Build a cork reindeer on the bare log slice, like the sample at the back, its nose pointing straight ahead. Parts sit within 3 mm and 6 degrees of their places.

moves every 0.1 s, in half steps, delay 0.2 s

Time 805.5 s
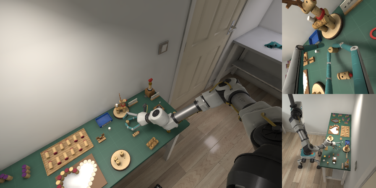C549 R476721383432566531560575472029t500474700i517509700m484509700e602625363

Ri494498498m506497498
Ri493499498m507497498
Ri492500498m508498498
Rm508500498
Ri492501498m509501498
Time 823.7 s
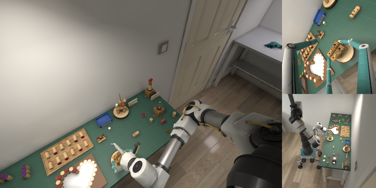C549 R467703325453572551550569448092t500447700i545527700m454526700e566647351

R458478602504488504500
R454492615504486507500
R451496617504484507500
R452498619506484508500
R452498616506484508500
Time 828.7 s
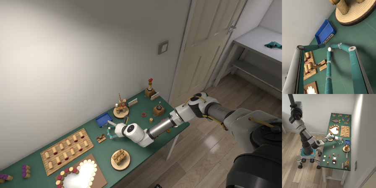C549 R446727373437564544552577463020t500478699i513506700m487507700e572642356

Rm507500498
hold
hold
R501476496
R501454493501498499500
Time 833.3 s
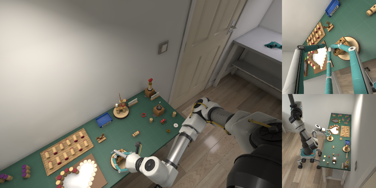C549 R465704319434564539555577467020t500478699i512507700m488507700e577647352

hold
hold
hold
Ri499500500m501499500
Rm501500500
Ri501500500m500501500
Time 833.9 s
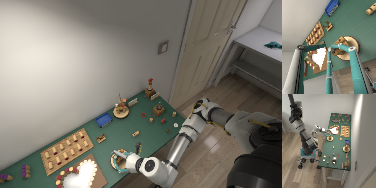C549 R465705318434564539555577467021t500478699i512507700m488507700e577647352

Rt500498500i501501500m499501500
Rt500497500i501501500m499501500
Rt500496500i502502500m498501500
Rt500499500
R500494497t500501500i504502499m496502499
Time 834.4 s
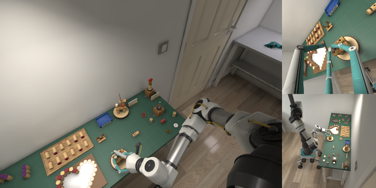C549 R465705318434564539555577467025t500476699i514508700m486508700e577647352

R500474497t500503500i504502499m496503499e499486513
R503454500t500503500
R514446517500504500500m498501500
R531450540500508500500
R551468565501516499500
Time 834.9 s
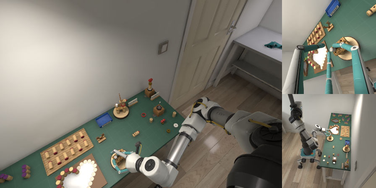C549 R465701319434564539555577467031t500478699i519511699m481511699e577645354

R562484582501524499500
R569494592500530497500
R571496596499536499500
R571496596499538499500
R569496595500542500500e552474510
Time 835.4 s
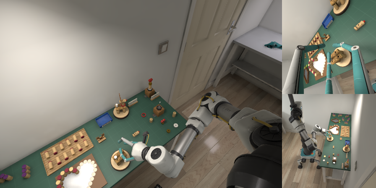C549 R479696337443565549549576457031t500478699i519511699m481511699e590639358

R571498593499542499500
R569498595500544497500
R569498595500544497500
R568498596499544499500
R568502596499544499500
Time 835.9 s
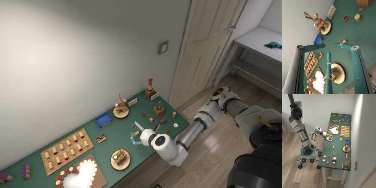C549 R494696357459566563536575444031t500478699i519511699m481511699e600634359

R568508596499542499500
R567526592499540499500
R561544586500536500500e524484501
R551560571500530500500
R538568552500524500500
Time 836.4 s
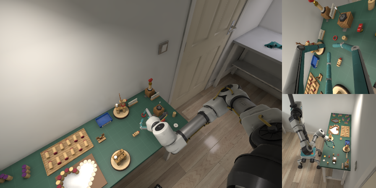C549 R510699379480568571518574435031t500478699i519511699m481511699e606630359

R523566531499518499500
R511558517500514500500
R506538506
hold
hold
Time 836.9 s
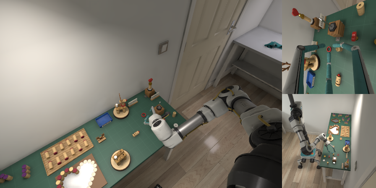C549 R518713389492568573507573433031t500478699i519511699m481511699e605634358

hold
hold
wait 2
R500518497499500499500t500497500i502502500m497502500
R500538497
R500552497
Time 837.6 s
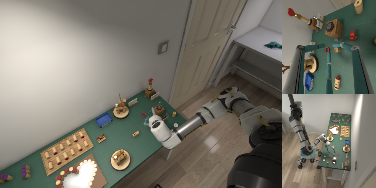C549 R518714389492568573507574433031t500478699i519511699m481511699e605634357

R500550497
R501534496
hold
hold
hold
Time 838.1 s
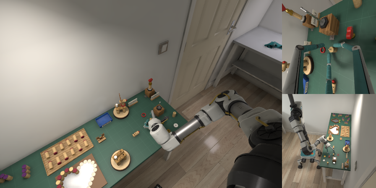C549 R518724389493568573507573432037t500475699i521513699m478513699e603638356

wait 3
Ri497498501m503498501
hold
Rm503498500
Ri496497499m505497499
Ri495497499m505497499
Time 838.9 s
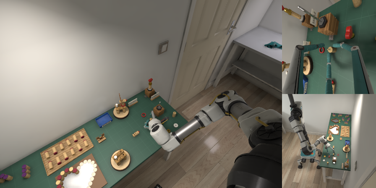C549 R518724389493568573507573432032t500475699i518511700m481511700e603638356

hold
Ri496498500m504498500
Ri495498500
Rm505500500
Ri494499498m506500499
Ri493500498m508500498
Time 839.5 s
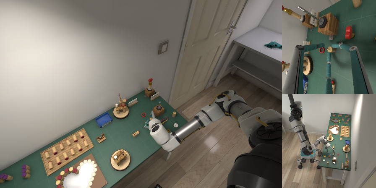C549 R518724389493568573507573432027t500475699i515508701m484508700e603638356

Rm509500498
hold
hold
R499474496500498500500
R496450493500494500500
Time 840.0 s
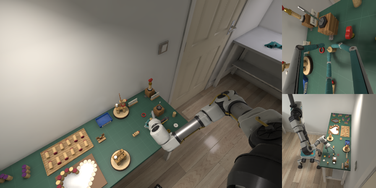C549 R518724389493568573507573432027t500475699i515508700m485509701e603638356

R490420482501488499500
R480404466501480499500
R467398445500474500500e516462518
R456402428500468500500
R443418412500464500500
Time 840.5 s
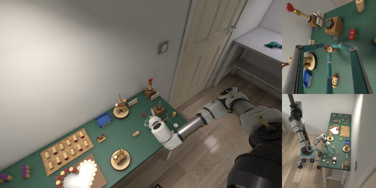C549 R516711385487568572513573433027t500475699i515508700m485510701e607632358

R436434403500462500500
R431456394500460500500
R428472391501458501500
R426484390501458501500
R426492387500458500500e453522499
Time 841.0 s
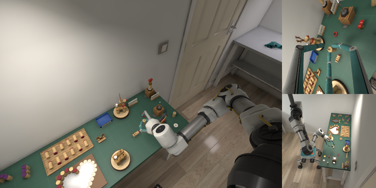C549 R502696366468569565531573439027t500475699i515508700m485510701e602633359

R425496388500460500500
R426498390500462500500
R431498394500468500500
R435498401500472500500
R443498415500480500500
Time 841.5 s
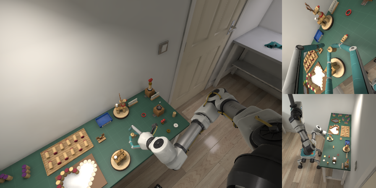C549 R484695342450568553547573451027t500475699i515508700m485510701e589640357

R453500434500484500500
R472506458
R486512477
R496512490
hold
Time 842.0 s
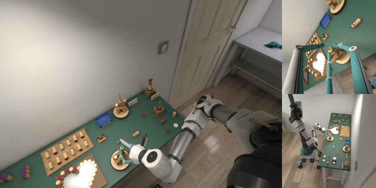C549 R473696326444568547553573457027t500475699i515508700m485510701e579645354

hold
hold
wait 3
R501500499499500501500
R503502500494500506500
R503506500492500506500
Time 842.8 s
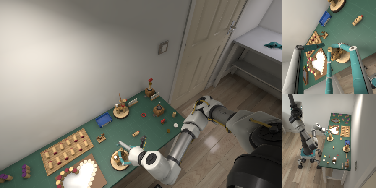C549 R473697326444568546553573457027t500475699i515508700m485510701e579645354

R503510497
R501512496
R500512497
R500508497
hold
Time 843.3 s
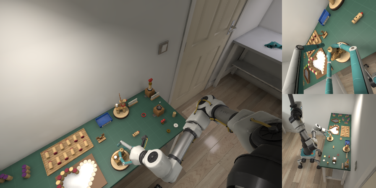C549 R473699326442569544551573454027t500475699i515508700m485510701e582645354

hold
hold
hold
hold
hold
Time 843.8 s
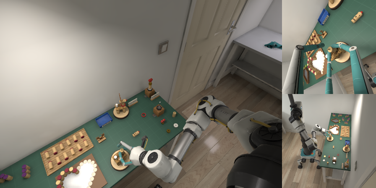C549 R473700326442569544551573454027t500475699i515508700m485510701e582645354

hold
R497502497
R497508497
R497510497
R500506497501500501500
R500502497
hold
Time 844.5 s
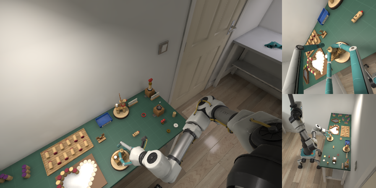C549 R473702326442569544551573454027t500475699i515508700m485510701e582645353

hold
Ri495500499m505499499
Ri499500500m501500500
Rt500499500i501500500m499500500
Rt500498500i501501500m499501500
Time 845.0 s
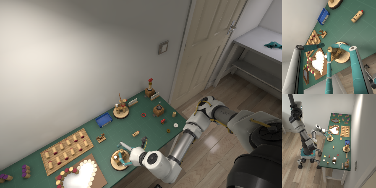C549 R473702326441568544551573455028t500475699i516508701m484510701e582646353

Rt500497500i502501500m498502500
Rt500497500i502502500m498502500
Ri502502500m498502500
R500494497t500501500i505504499m495502499
R500472497t500502500i504503499
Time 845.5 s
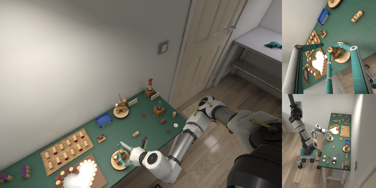C549 R473702326441568544551573455034t500472699i518510701m481512701e582646353

R501446499t500503500m497501499e494478517
R504424507e499470524
R511418523501502499500m500499500e510462530
R523438557501504499500
R537466588501508499500
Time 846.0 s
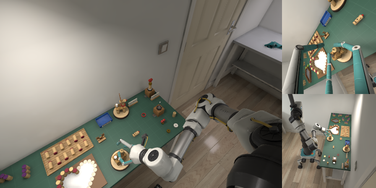C549 R474690329442568544551573454038t500475699i522513700m478513700e582642357

R547488612501510499500
R550496620503512500500
R550498620503514500500
R548498619503514500500
R548500619503516500500
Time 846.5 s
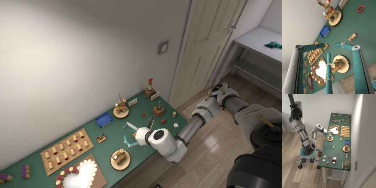C549 R484688353446568550547573451038t500475699i522513700m478512700e598629362

R548506619503516500500
R547518617503516500500
R547528614503516500500e548460500
R545544610503516500500
R543558605503516500500
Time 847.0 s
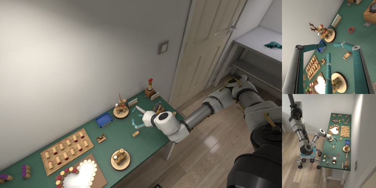C549 R494691377452567556542574448038t500475699i522513700m478512700e612619363

R538576595501514499500
R534586582501514499500
R527592564501512499500
R520592545503510500500
R511582525503506500500
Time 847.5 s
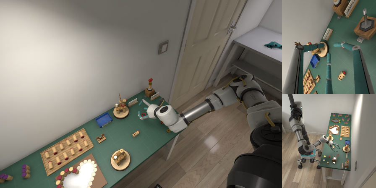C549 R503709399459567562536574444038t500475699i522513700m478512700e614620362

R507568513501504499500
R503542503
R501520499500502500500
hold
hold
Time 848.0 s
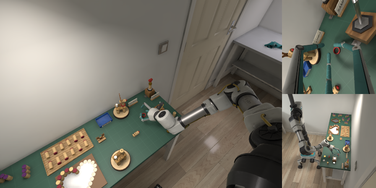C549 R505720402461567564535575444038t500475699i522513700m478512700e611627360

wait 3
R499512499t500494500i505503500m495503500
R499528499
R499540499i504502500
R500538497
R499524496
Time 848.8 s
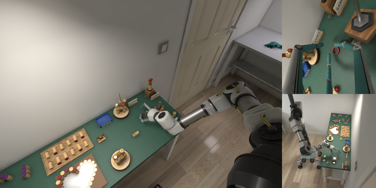C549 R504725402461566564535575444049t500469699i527516700m473515700e609629359

R500510497
R501502499501500499500m500501500
R501500499
Ri500502500m500502500
Rm500503500
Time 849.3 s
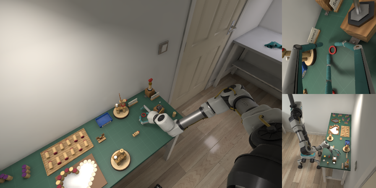C549 R504728402461566564535575444048t500469699i527514699m473514699e608631359

Ri500503500
hold
Rm500504500
hold
Ri500503501m500504501
hold
Rt500505500i496499500m504500500
Ri495498500m504499500
hold
Rt500504500i496498500m504499500
Rm504499500
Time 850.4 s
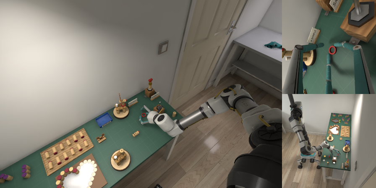C549 R504728402461566564535575444040t500474699i522513699m476513699e608631359

Rt500504499i495497499m505498499
Rt500506498i491495497m509496498
hold
R499486496t500504499i491496498m508496498
R499466496500498500500t500496502i501503501m501502501e510476510
